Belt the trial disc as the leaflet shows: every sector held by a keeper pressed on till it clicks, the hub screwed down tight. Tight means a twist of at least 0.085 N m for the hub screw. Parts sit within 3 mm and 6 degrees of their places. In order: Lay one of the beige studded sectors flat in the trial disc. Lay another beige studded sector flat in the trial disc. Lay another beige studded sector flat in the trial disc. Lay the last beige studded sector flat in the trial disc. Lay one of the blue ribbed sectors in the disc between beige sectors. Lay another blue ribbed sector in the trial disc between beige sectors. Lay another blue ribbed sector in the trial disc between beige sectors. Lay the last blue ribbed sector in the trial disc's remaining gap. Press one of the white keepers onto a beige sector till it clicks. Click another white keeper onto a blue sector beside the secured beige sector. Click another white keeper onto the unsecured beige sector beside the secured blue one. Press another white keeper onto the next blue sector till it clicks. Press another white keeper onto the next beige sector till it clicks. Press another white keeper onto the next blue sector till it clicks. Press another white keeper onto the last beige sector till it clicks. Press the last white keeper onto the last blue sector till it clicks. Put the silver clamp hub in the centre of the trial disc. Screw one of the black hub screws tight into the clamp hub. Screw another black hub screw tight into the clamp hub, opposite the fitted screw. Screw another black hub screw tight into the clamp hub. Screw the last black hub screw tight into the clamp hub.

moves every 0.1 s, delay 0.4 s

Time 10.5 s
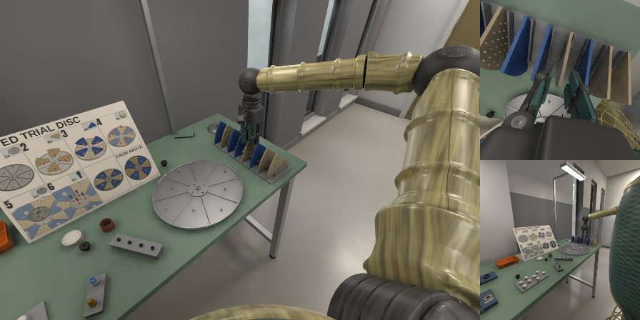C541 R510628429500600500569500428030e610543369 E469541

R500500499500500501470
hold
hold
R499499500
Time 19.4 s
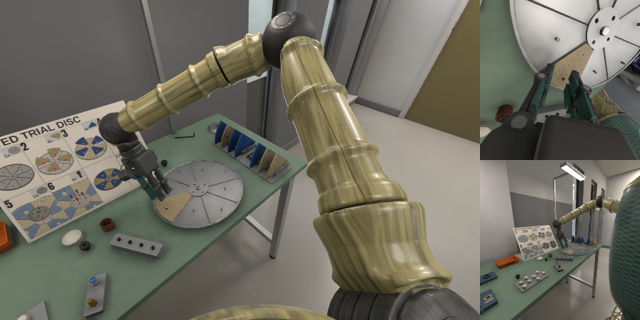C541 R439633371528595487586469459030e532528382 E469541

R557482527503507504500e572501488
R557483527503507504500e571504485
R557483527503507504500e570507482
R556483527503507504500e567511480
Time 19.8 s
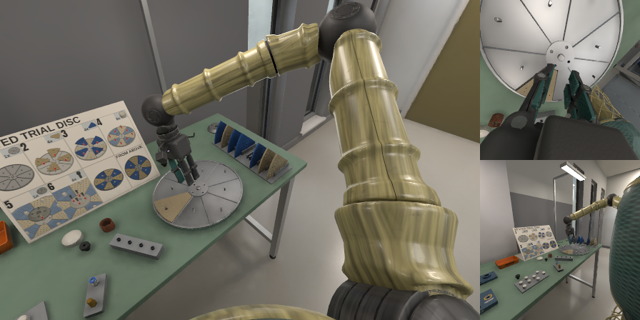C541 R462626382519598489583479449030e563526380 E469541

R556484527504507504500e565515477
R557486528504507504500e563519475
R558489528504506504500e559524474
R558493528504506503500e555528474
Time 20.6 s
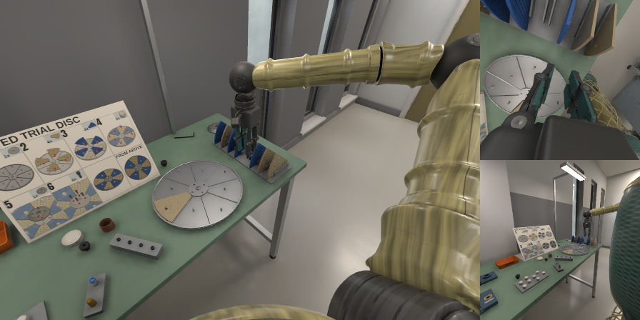C541 R511614406502600497573496432030e620540362 E469541

R503508503
R500502501501500499500
hold
R500499499
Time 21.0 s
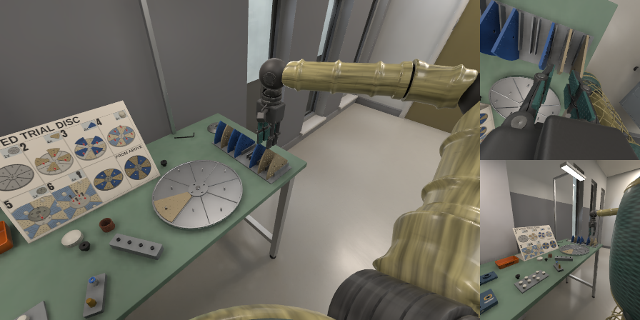C541 R525615412499600500569501428030e631548355 E469541

hold
hold
R498499499
hold
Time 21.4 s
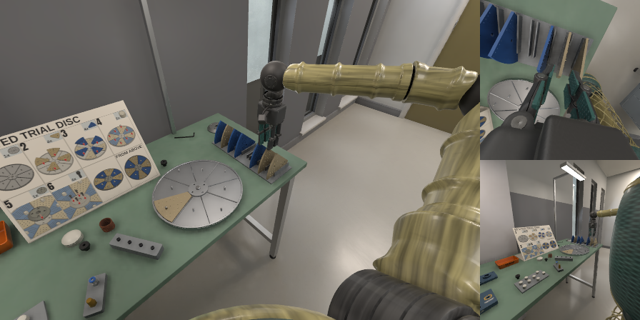C541 R525616413500600501569501428030e631548356 E469541

hold
hold
R500506500
R500513500
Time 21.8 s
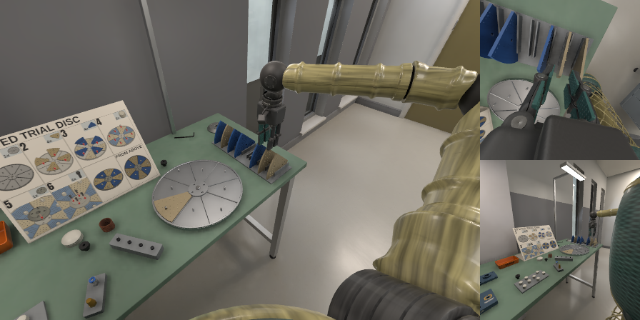C541 R525616413500600501569501428030e631548356 E469541

R500521499
R499525499
R500522499
R499515500
R499507499
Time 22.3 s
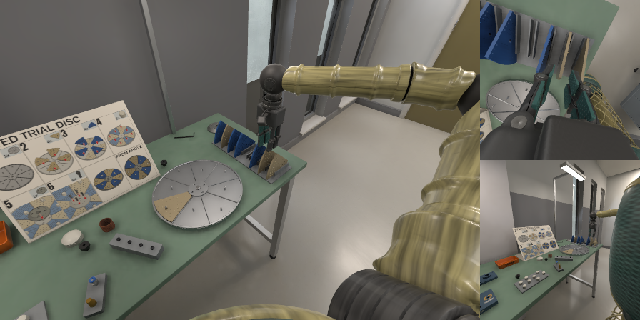C541 R525621413500600501569501428030e631549356 E469541

hold
hold
hold
hold
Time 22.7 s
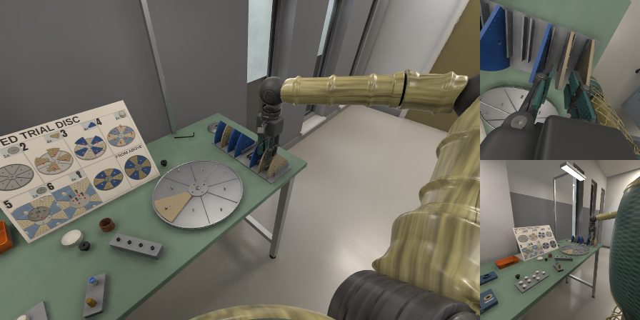C541 R525629413500600501569500428030e630550357 E469541

R500500500
hold
R501500500
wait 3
R499499499500500500470
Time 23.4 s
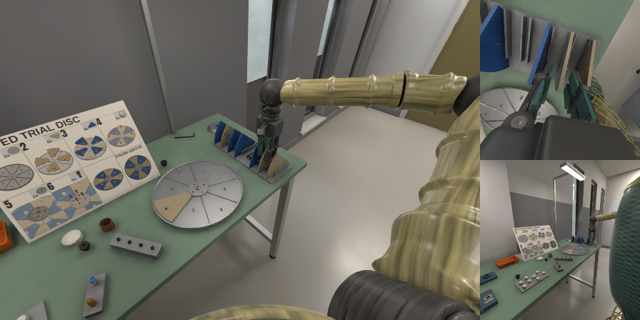C541 R525629413500600501569501428030e630550357 E469541

hold
hold
hold
hold
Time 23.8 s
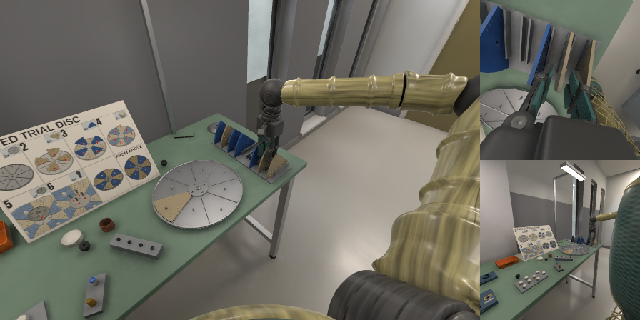C541 R525629413500600501569501428025e630550357 E469541

hold
R500495500
R500487500
R499474500e502498498
R499462499
R499455499
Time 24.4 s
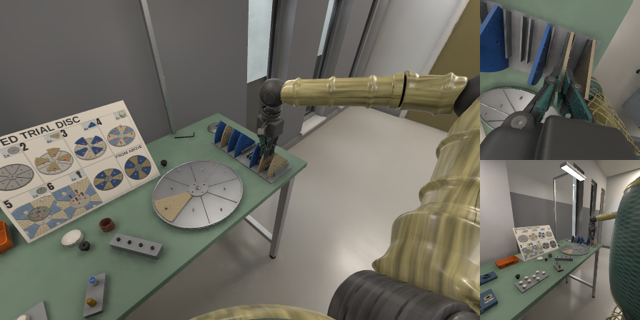C541 R525628413500600501569501428005e630550357 E469541

R499453500
R497456497500497499500
R493461492499492498500e494487501
R486472483498483496500
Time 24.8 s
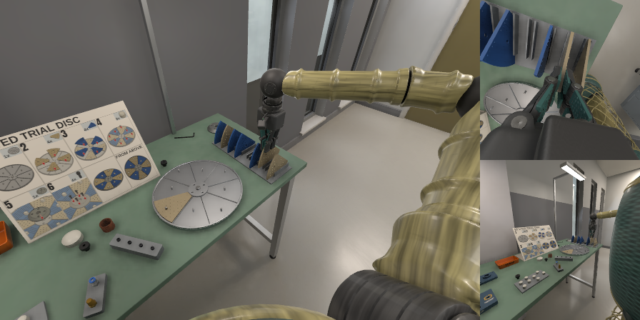C541 R525617413499600501569501428005e631548355 E469541

R477487474497473495500
R471497466497465494500
R469500462497462493500
R469502462498461493500e473482513
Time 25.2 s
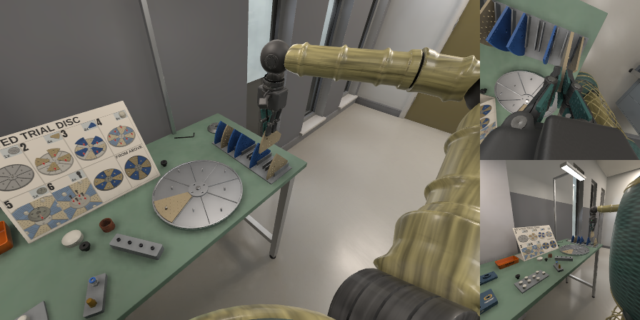C541 R524599411501600500575500434005e629542355 E469541

R469508464499460494500e472486514
R471515466500460494500e472487514
R472520467502461494500e470486513
R472523466503461494500e469488513
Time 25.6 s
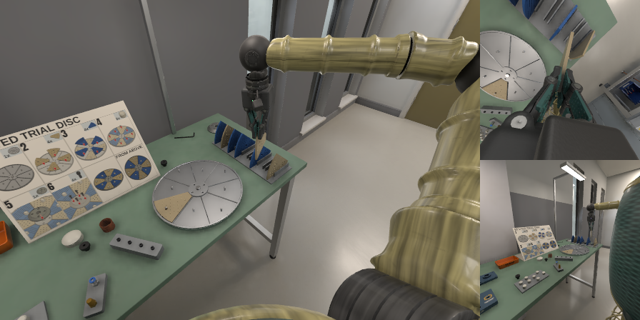C541 R512597396511599500597489480005e618533360 E469541

R471524466504461494500e467490514
R472523468504461495500e466490513
R473522469503462495500e465490512
R477523473502468495500e468496513
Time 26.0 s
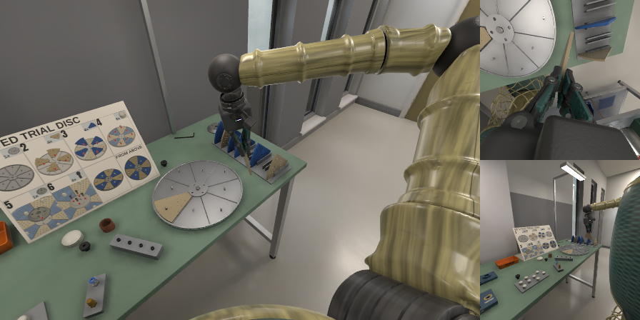C541 R499605381518598511590479537005e605527366 E469541

R483525480502477497500
R490526488501485499500
R496522495500493500500
R499515499
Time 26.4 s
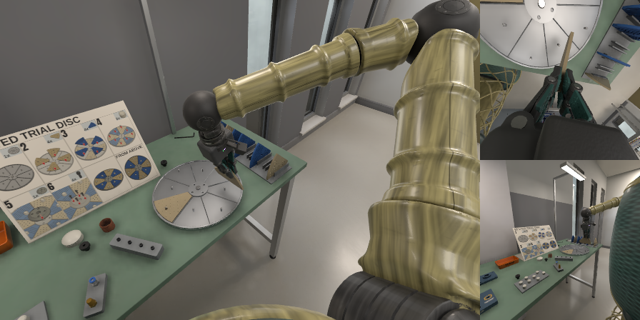C541 R488615368517595527554468578005e589523372 E469541

hold
hold
R500499499
hold
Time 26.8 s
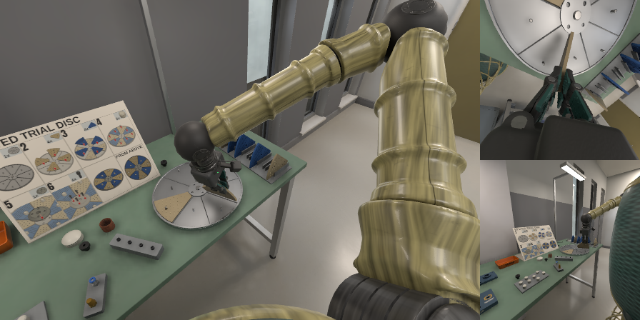C541 R484625364514594531538466586005e583525375 E469541

hold
R499503501
R499506502
R500507502
